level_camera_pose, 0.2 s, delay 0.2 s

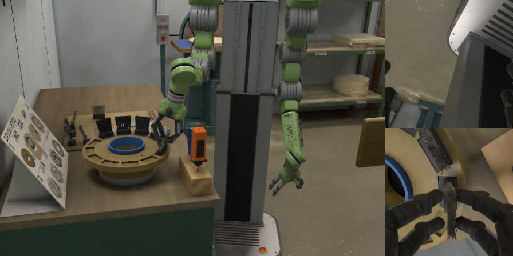R -87 573 1332, -25 97 8, 93 26 -27, 12, tips 19 -13 145, 18 15 146, -18 15 145, -18 -13 145. L 465 982 1731, 5 85 53, -93 23 -28, 126, tips 18 74 147, 18 -74 147, -18 -74 147, -18 74 147. Base. Camera 1577, 1 37 93, 100 -2 0
R478643583475597508593526473012t500500500i500500500m500500500r500500500 L616745683505585553407523472126t500500500i500500500m500500500r500500500 B500500500

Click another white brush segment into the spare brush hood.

R477631584476597508592526471012t500501500i500499500m500499500r500499500
